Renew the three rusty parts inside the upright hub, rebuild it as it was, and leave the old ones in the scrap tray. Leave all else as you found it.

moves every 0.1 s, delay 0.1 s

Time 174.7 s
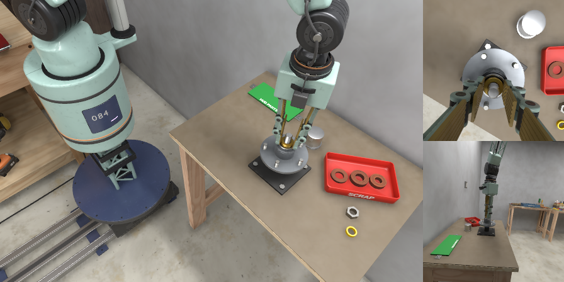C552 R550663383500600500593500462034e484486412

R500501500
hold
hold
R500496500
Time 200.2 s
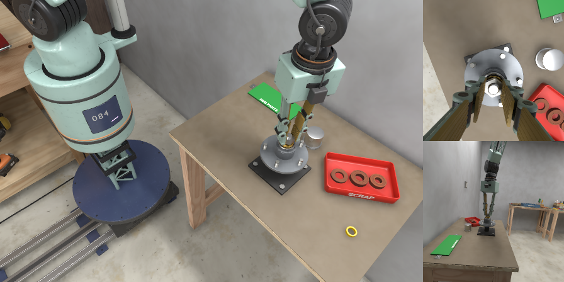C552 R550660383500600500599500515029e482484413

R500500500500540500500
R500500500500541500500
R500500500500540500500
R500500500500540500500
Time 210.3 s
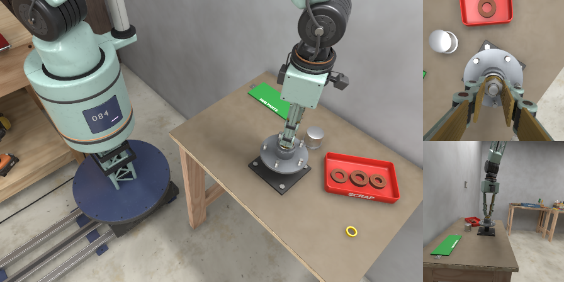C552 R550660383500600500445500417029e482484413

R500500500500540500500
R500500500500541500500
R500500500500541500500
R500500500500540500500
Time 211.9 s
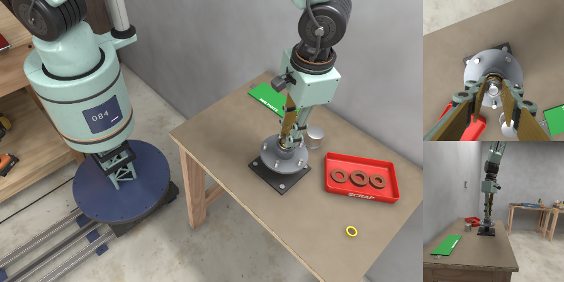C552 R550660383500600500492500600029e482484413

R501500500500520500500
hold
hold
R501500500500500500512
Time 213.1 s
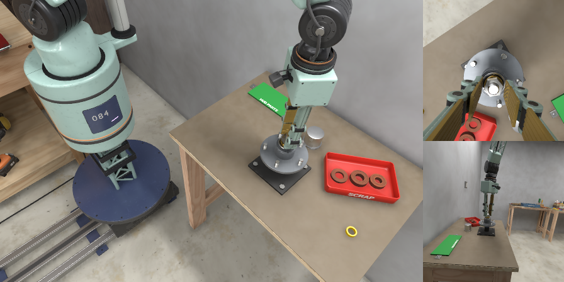C552 R550660383500600500482500598041e482484413

R500500500500460500500
R500500500500460500500
R500500500500460500500
R500500500500460500500
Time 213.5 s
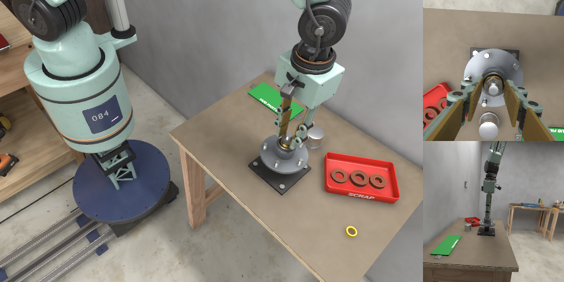C552 R550660383500600500428500570041e482484413

R500500500500461500500
R500500500500461500500
R500500500500460500500
R500500500500460500500
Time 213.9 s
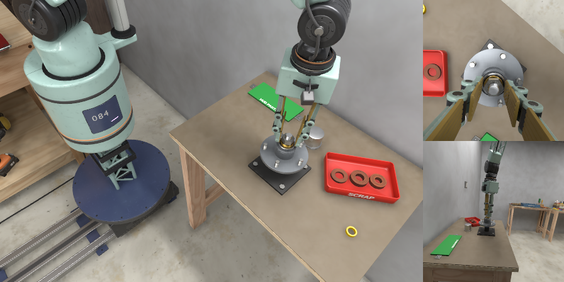C552 R550660383500600500401500516041e482484413

R500500500500461500500
R500500500500461500500
R500500500500461500500
R500500500500461500500
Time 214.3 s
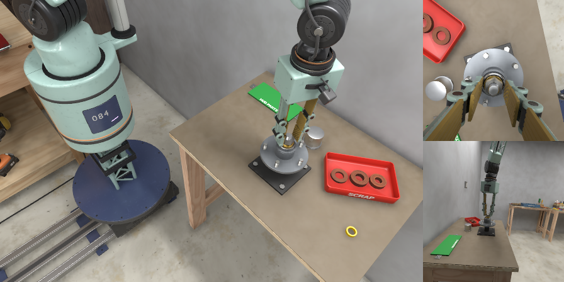C552 R550660383500600500410500457041e482484413

R500500500500460500500
R500500500500460501500
R500500499500461500500
R500500500500461500500
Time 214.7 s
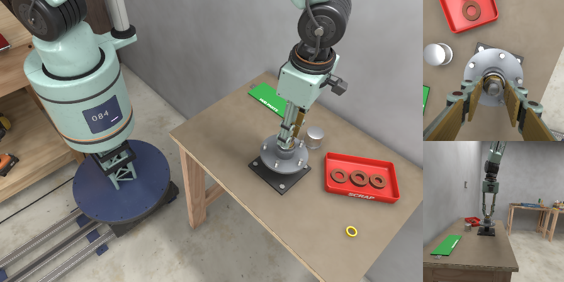C552 R550660383500600500451500413041e482484413

R499500500500460500500
R501500500500460500500
R500500500500461500500
R500500500500461500500
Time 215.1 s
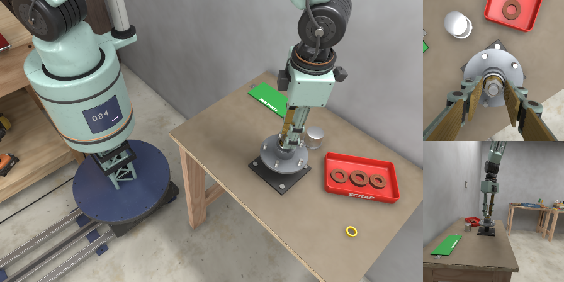C552 R550660383500600500509500400041e482484413

R500500500500460500500
R500500500500460500500
R500500500500461500500
R500500500500466500500
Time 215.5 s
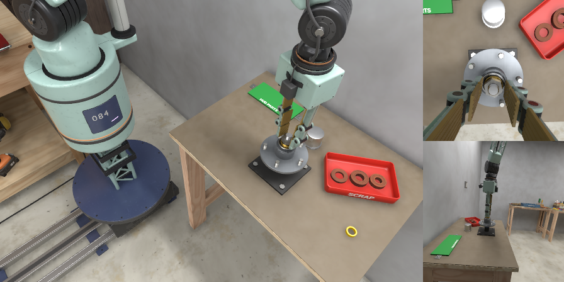C552 R550660383500600500565500424041e482484413

R500500500500481500500
R499500500500494500500
R500500500
R500500500500501500460
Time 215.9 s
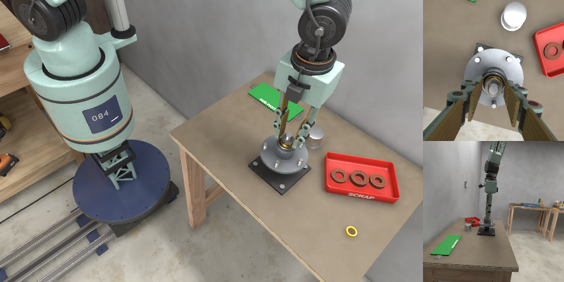C552 R550660383500600500577500436041e482484413

hold
hold
hold
hold
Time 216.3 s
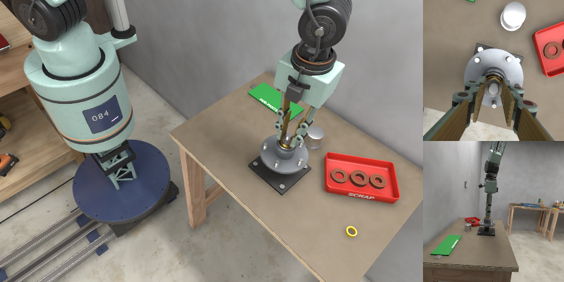C552 R550660383500600500577500436029e482484413

hold
R500500500500505500500
R500500500500520500500
R500500500500534500500
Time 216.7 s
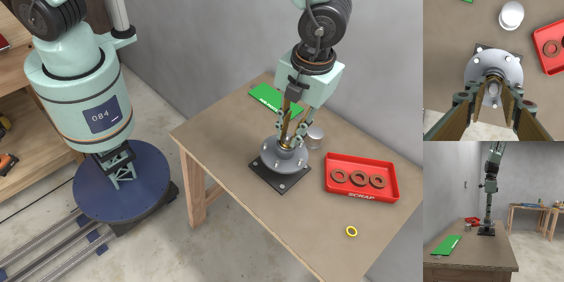C552 R550660383500600500567500426029e482484413

R500500500500539500500
R500500500500539500500
R500500500500539500500
R500500500500539500500
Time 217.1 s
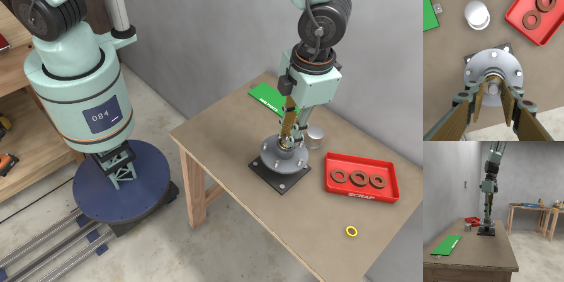C552 R550660383500600500514500401029e482484413

R500500500500539500500
R500500500500539500500
R500500500500539500500
R500500500500539500500
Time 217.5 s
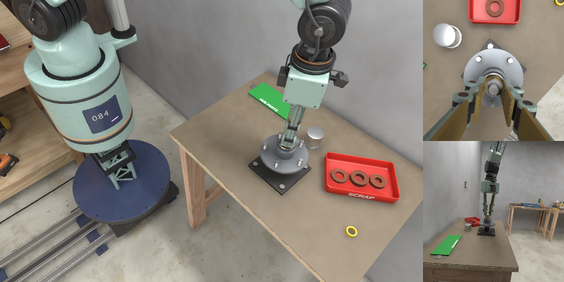C552 R550660383500600500456500410029e482484413

R500500500500540500500
R500500500500540500500
R500500500500539500500
R500500500500539500500
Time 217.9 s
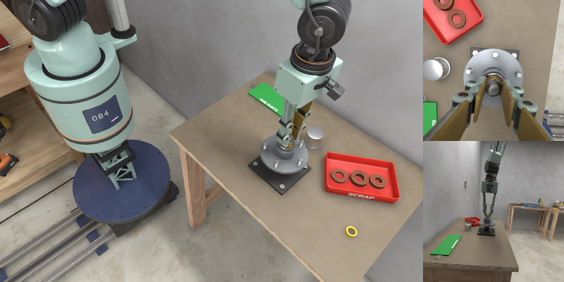C552 R550660383500600500412500452029e482484413

R500500500500539500500
R500500500500539500500
R500500500500539500500
R500500500500540500500
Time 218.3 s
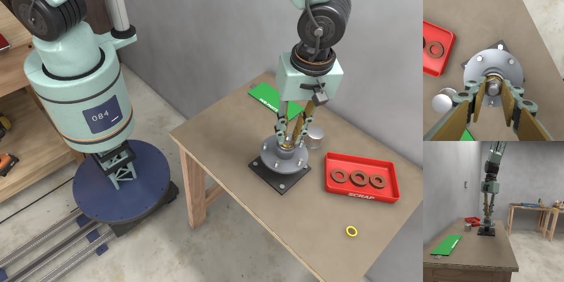C552 R550660383500600500400500510029e482484413

R500500500500539500500
R500500500500539500500
R500500500500540500500
R500500500500539500500
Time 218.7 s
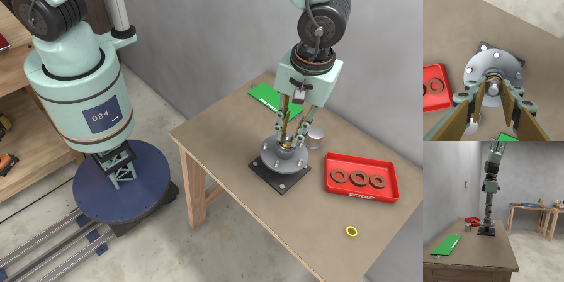C552 R550660383500600500424500565029e482484413

R500500500500538500500
R500500500500533500500
R500500500500525500500
R500500500500521500500
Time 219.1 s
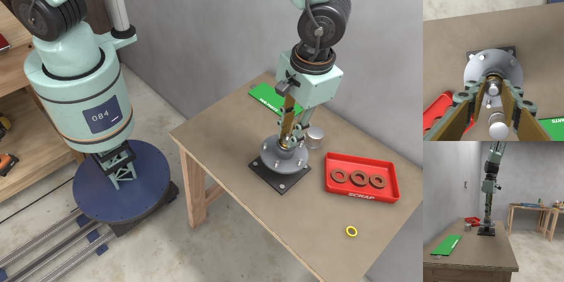C552 R550661383500600500463500593029e482484413

R500500500500520500500
R500500500500516500500
hold
hold
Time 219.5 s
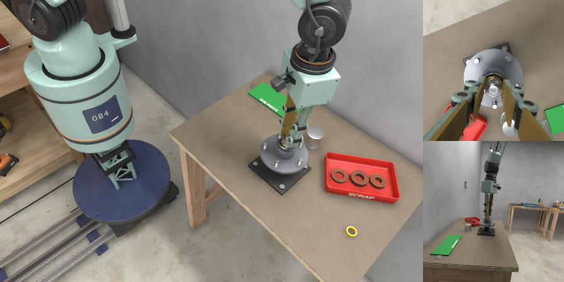C552 R550661383500600500479500598031e482484413

R500500500500503500515
hold
hold
hold
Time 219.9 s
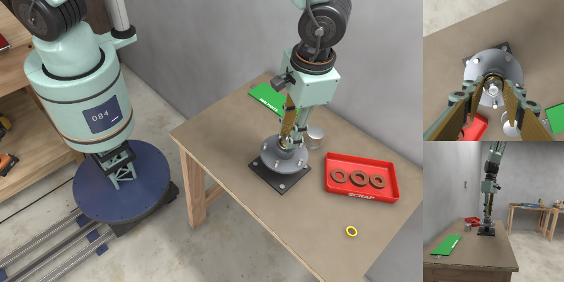C552 R550661383500600500480500598046e482484413

R500499500
R500490500500501500500
R500477500500500500508
R504472494500494500500
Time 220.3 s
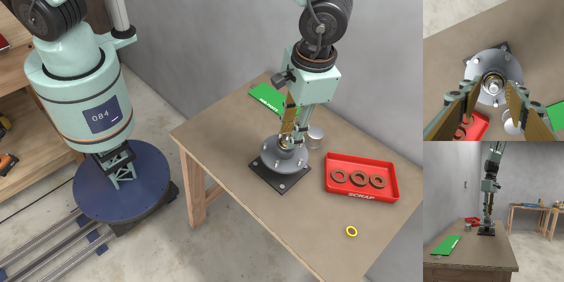C552 R550656383500600500481500598054e479482414

R511477486500487500500
R521488475501484501500
R527496466500483501500
R531505461500483500500
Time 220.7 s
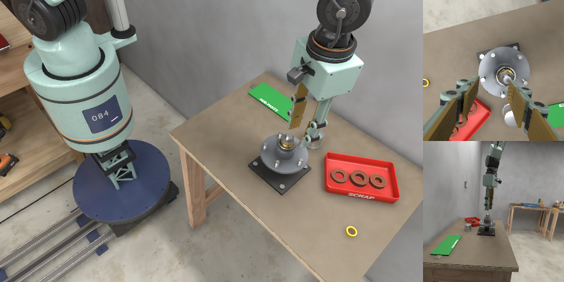C552 R558649373499600500460500592054e480484410

R530510461500483499500
R530514461499483499500
R530517462499483499500
R530519462499483498500
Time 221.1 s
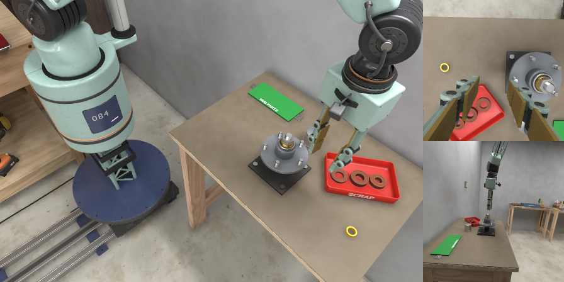C552 R571654357498600501438498579054e490496399

R529521462499483498500
R528524464498483498500
R528527465498483498500
R526530468498482498500
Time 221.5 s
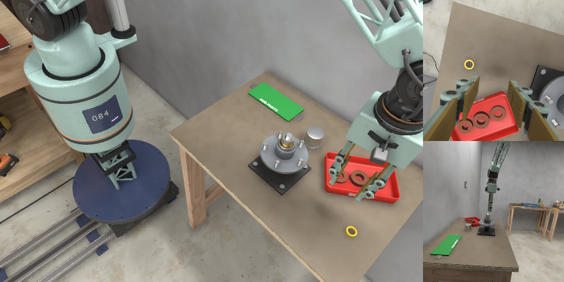C552 R583663341498600502420498560054e500513389

R523533471498482498500
R517534478498483498500
R511532486499484498500
R505526493499489498500
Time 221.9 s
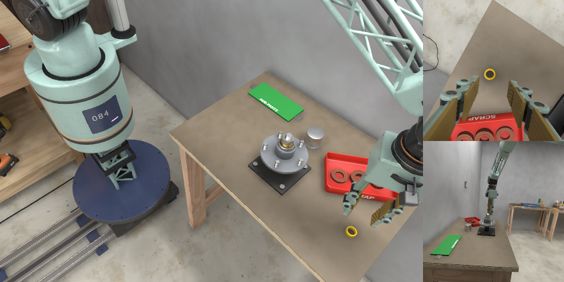C552 R591677332498600502407498537054e507528382

R502519497
R501510500498499498500
hold
hold
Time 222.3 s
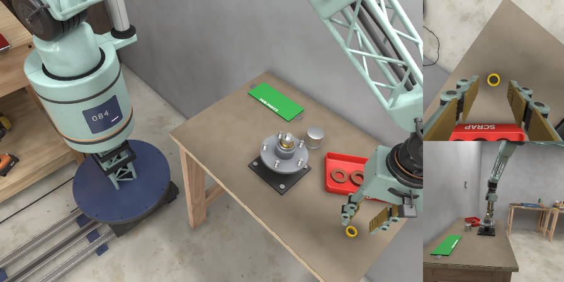C552 R591682331500600500406500533054e508530381

hold
R499508499500500500490
R499516499
R500522499
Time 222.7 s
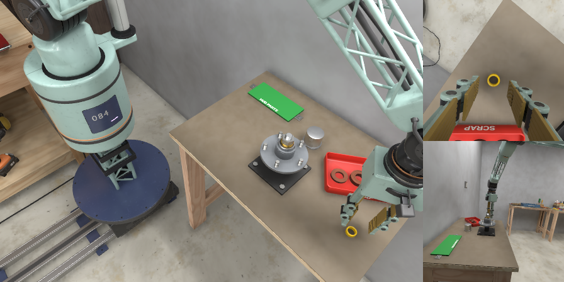C552 R591685331500600500406500533049e509532381

R500520500
R500518500
R500515500
R500509500
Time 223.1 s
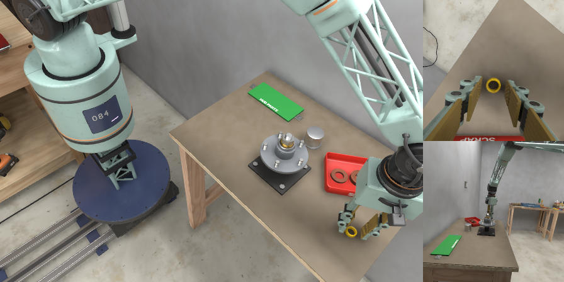C552 R591693331500600500406500533044e511537379

R500505500
hold
R500501500
R500500500500500500460
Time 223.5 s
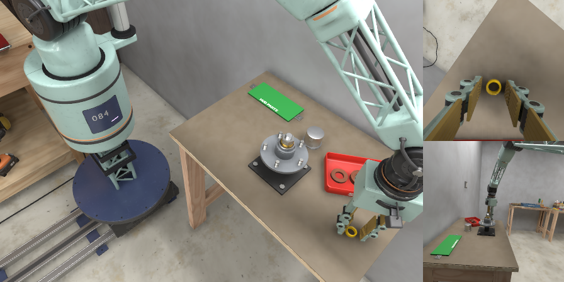C552 R591695331500600500406500533044e511538379

R500500500500500500460
R500500500500500500460
R500500500500500500470
hold
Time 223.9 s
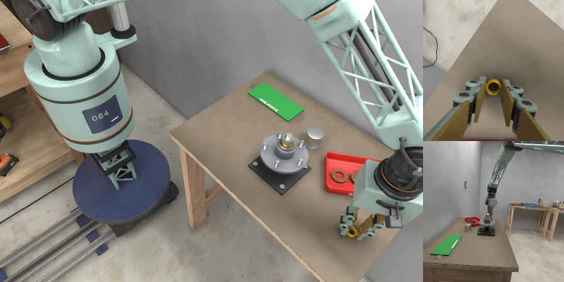C552 R591695331500600500406500533027e511538379

hold
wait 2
R500490500
R500478500
R499464500
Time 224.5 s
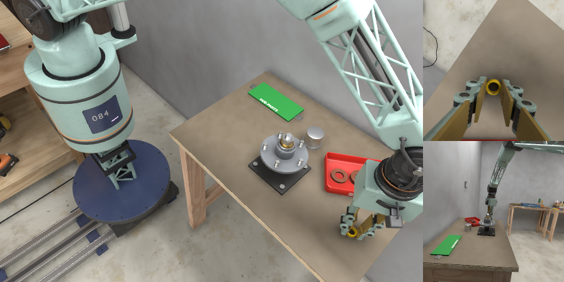C552 R591692331500600500406500533027e510535380

R499457501
R492455509
R486457519
R479461528
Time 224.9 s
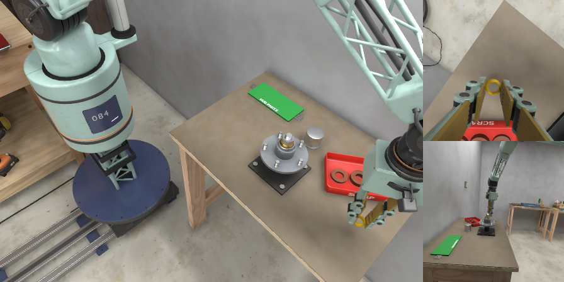C552 R589674333501600499406501533027e503520385

R474464534
R471469538
R470472540
R469474540
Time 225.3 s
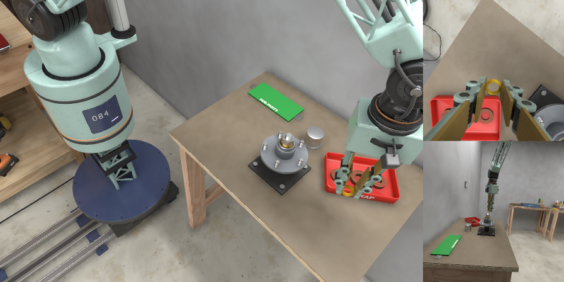C552 R577659348502600498406502533027e492500397

R468476541
R468479542
R467482543
R467487543
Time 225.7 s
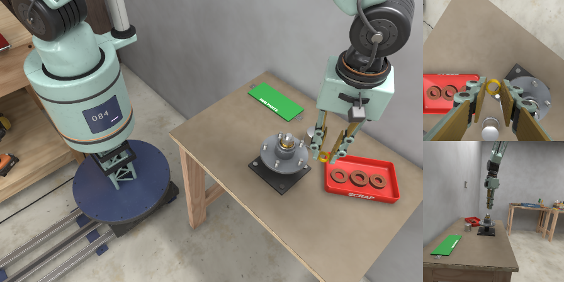C552 R563649366502600498406502533027e481485408

R468493542
R475505532
R483514521
R493516510
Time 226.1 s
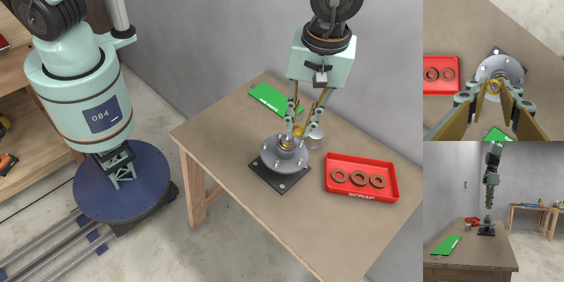C552 R551647382502600498406502533027e475478416

R498512503
hold
hold
hold
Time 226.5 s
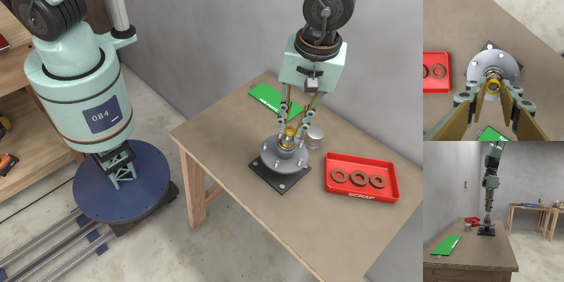C552 R550652383500600500406500533027e477480415

hold
R500504500
R500507500
R500509500
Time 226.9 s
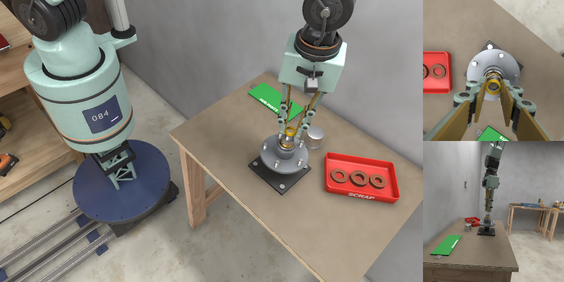C552 R550653383500600500406500533027e478480415

R500509500
R500510500
R499509500
R500506500
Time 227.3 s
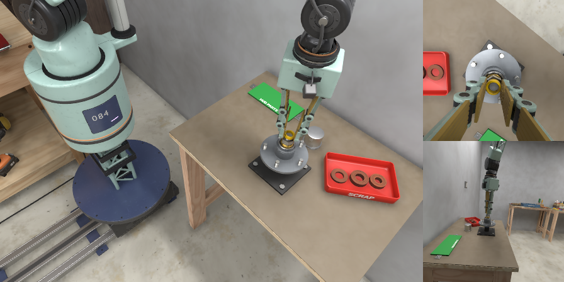C552 R550656383500600500406500533027e480482414

R500502500
hold
hold
R500502500500500500510
R500502500500500500508
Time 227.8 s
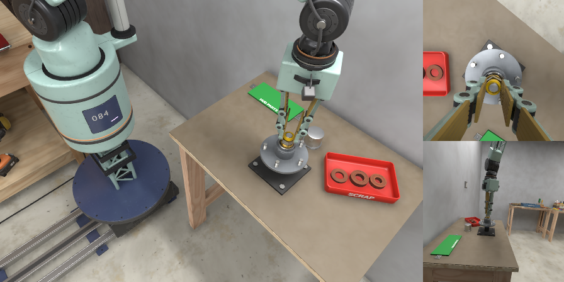C552 R550657383500600500406500533027e480482414

hold
hold
hold
R500497500
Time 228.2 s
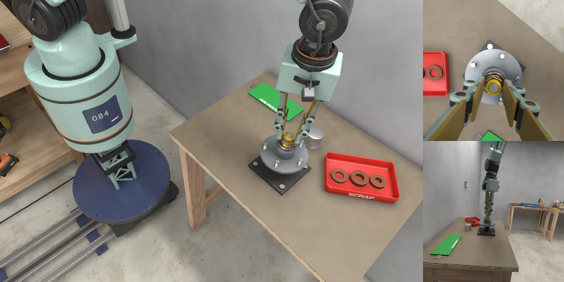C552 R550658383500600500406500533035e480483414

R500494500
R500492500
R500492500
R500495500
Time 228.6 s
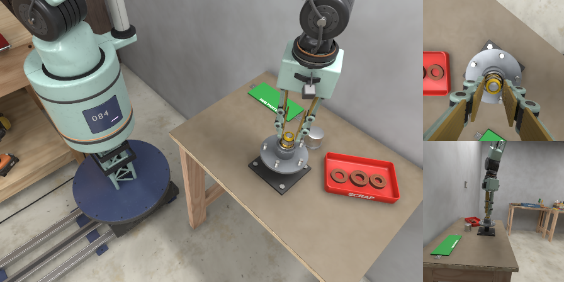C552 R550655383500600500406500533035e478481414

hold
hold
R500500500500500500485
hold
hold
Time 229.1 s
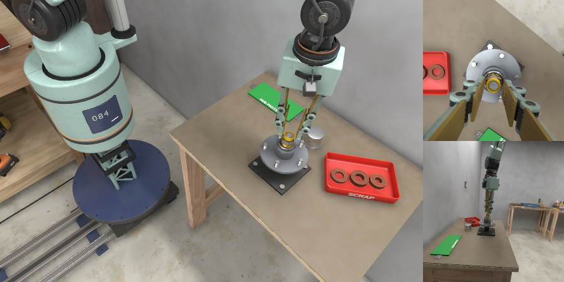C552 R550654383500600500406500533035e478481414

hold
hold
hold
R500501500
R500504500
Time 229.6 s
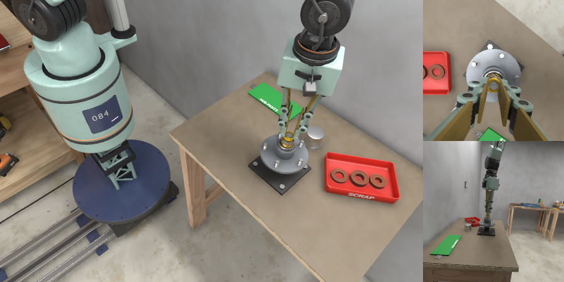C552 R550654383500600500406500533020e478481414

R500508500
R500510500
R500513500
R500516500
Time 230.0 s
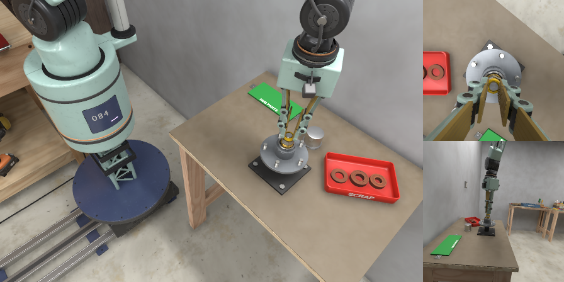C552 R550655383500600500406500533020e479481414

R500518500
R500518500
R500519500
hold
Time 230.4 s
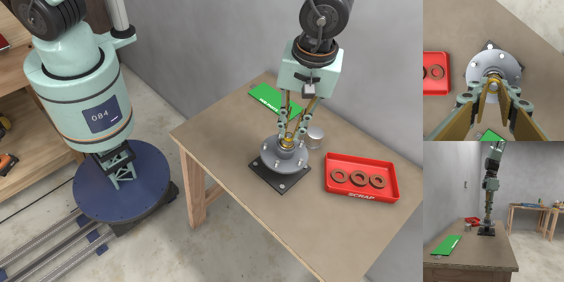C552 R550656383500600500406500533020e479482414

hold
R500508500
R500498500
R500493500
R500488501500499500540
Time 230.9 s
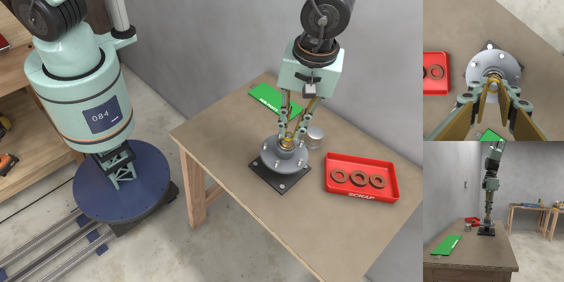C552 R550654383500600500406500533020e478481414

R504483503500490500540
R509479507500481500540
R520483516500477500540
R531493525500476500540
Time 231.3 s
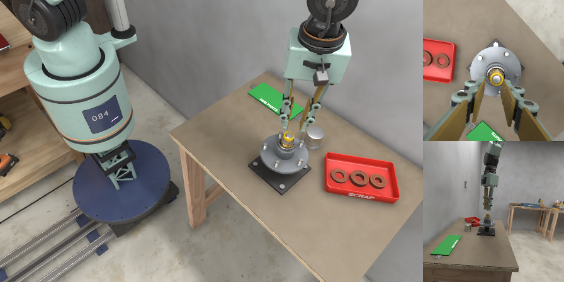C552 R554646387500600500401500510046e476478418

R537505531500476501537
R537513531500476500500
R535521529500476499500
R532528527501476499500
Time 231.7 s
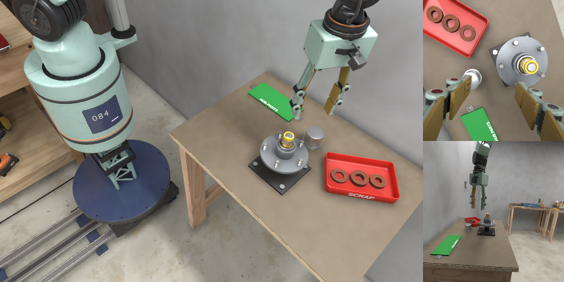C552 R569651400499600499404499474082e488486425

R529535523501476499500
R523539518501476498500
R514537512501476498500
R507533506501478498500
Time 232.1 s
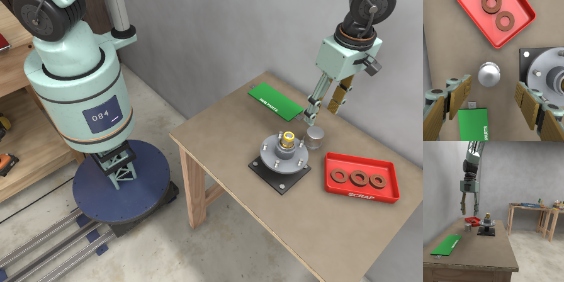C552 R579667408498600500420498440082e501497427

R503525502500487498500
R501516500500496498500
R499507500
hold
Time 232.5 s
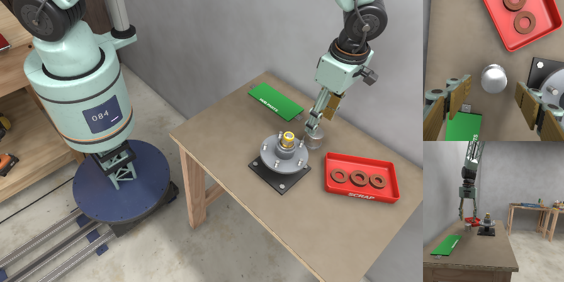C552 R580674409499600500428499431082e505501427

hold
hold
R500508499500500500496
R500517499
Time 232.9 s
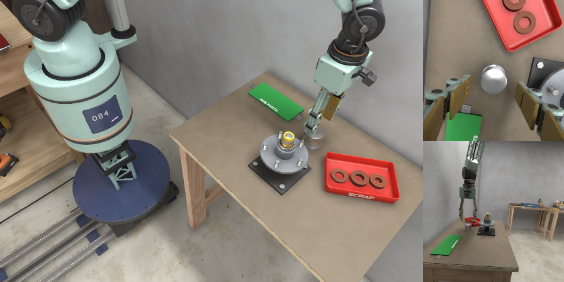C552 R580675408500600500427500431082e505502427

R500527500
R500532500
R500531500
R500525500
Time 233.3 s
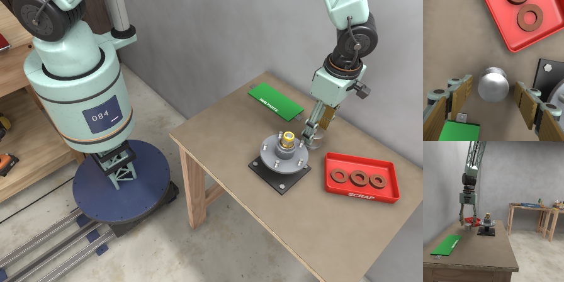C552 R580688408499600500427499431078e511510425

R500514500
R500507500
hold
hold
